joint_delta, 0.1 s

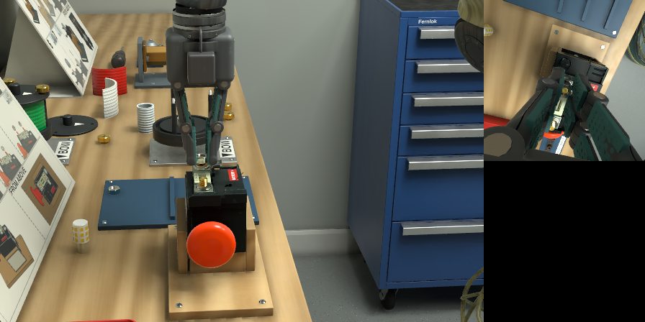R joints 151 -11 8 93 7 -57 123, 767 -45 157, 1 1 -100, -91 41 0, 13. Torso joints 523. Camera 1191 810 525, -46 -81 -38, -87 49 0

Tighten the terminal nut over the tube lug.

R499497499499499498502487
